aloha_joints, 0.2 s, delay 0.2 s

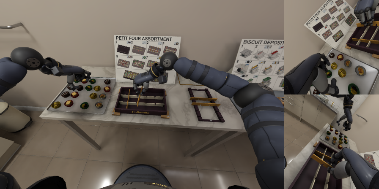R joints 80 28 -77 95 98 -60 -20, 501 29 82, -6 8 -100, 12 99 7, 0, tips 15 40 124, 24 53 125, 6 53 125, -10 42 56, -22 42 51. L joints 62 76 -50 112 84 -68 7, 511 331 122, 0 0 -100, -89 45 0, 29, tips 16 -16 107, 16 -77 108, 6 -44 74, -10 -40 66, -21 -39 60. Torso joints 624. Base. Head 2 48. Camera 129 4 484, 67 3 -74, 4 -100 0
[1.090, 1.318, -0.879, 1.951, 1.460, -1.180, 0.130, 0.30, 0.016, -0.016, 0.107, 0.016, -0.077, 0.108, 0.006, -0.044, 0.074, -0.010, -0.040, 0.066, -0.021, -0.039, 0.060, 1.393, 0.487, -1.352, 1.653, 1.717, -1.055, -0.347, 0.00, 0.015, 0.040, 0.124, 0.024, 0.053, 0.125, 0.006, 0.053, 0.125, -0.010, 0.042, 0.056, -0.022, 0.042, 0.051, 0.624, 0.000, 0.000, 0.000, 0.040, 0.837]

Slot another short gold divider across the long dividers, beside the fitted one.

[1.091, 1.319, -0.878, 1.951, 1.462, -1.181, 0.130, 0.30, 0.016, -0.016, 0.107, 0.016, -0.077, 0.108, 0.006, -0.043, 0.073, -0.010, -0.040, 0.066, -0.021, -0.039, 0.060, 1.378, 0.418, -1.358, 1.575, 1.742, -1.069, -0.438, 0.00, 0.017, 0.054, 0.118, 0.022, 0.045, 0.122, 0.005, 0.045, 0.121, -0.011, 0.042, 0.056, -0.021, 0.041, 0.052, 0.624, 0.000, 0.000, 0.000, 0.039, 0.837]
